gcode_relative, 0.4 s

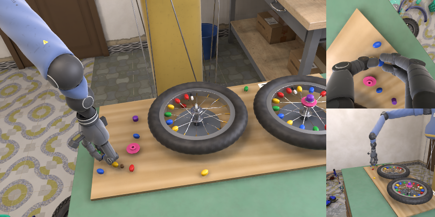R 711 -456 46, 1 0 -100, -82 -58 -1, 3, tips 0 -15 159, 15 7 158, -15 14 162. Camera 1359 -313 789, -74 9 -67, 22 97 -11

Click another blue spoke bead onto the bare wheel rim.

G91 G1 X1.3 Y48.1 Z22.0 A-0.2 B0.1 C-25.5 S0.0
